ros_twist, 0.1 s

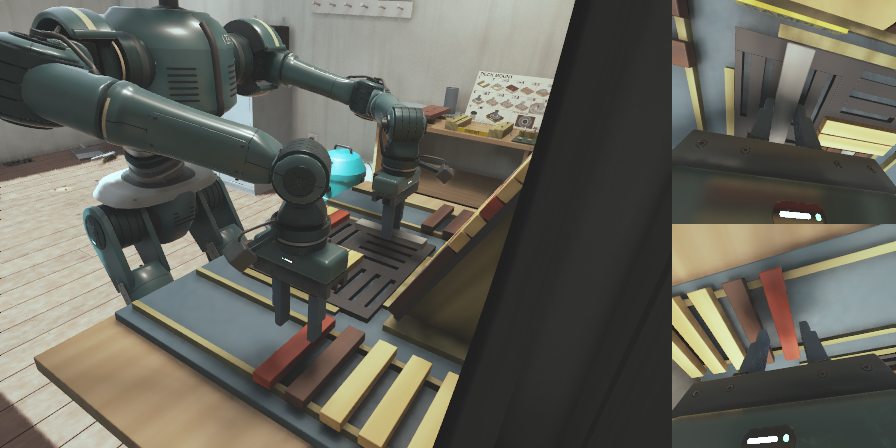R 566 -268 77, 0 0 -100, -100 1 0, 42. L 535 80 68, -1 0 -100, 0 -100 0, 27. Base. Camera 827 -626 436, -46 77 -43, 84 54 6

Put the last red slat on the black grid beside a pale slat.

right_twist: {linear: {x: -0.001, y: 0.001, z: -0.070}, angular: {x: 0.00, y: 0.00, z: 0.00}}
right_gripper: {position: 0.042}
left_twist: {linear: {x: -0.004, y: 0.008, z: -0.079}, angular: {x: 0.00, y: 0.00, z: 0.00}}
left_gripper: {position: 0.019}
cmd_vel: {linear: {x: 0.000, y: 0.000}, angular: {z: 0.00}}
